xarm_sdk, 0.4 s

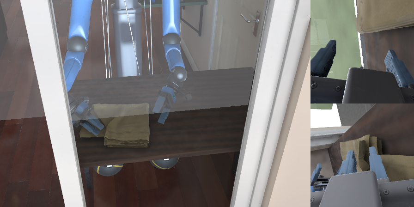R 706 -214 77, 50 69 -52, -7 -57 -82, 27. L 675 52 95, 71 -53 -47, -37 28 -88, 94. Base. Camera 1903 -175 1037, -81 14 -58, 17 99 0
right.set_servo_cartesian([706.4, -213.6, 76.6, -122.4, -13.5, -27.3])
right.set_gripper_position(244)
left.set_servo_cartesian([675.5, 52.3, 94.5, -118.0, 0.0, -127.0])
left.set_gripper_position(848)
base.move(0.0, 0.0, 0.0)

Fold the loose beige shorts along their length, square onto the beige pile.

right.set_servo_cartesian([693.6, -246.1, 91.0, -122.3, -13.6, -27.3])
right.set_gripper_position(271)
left.set_servo_cartesian([675.4, 52.2, 94.6, -118.0, 0.0, -127.0])
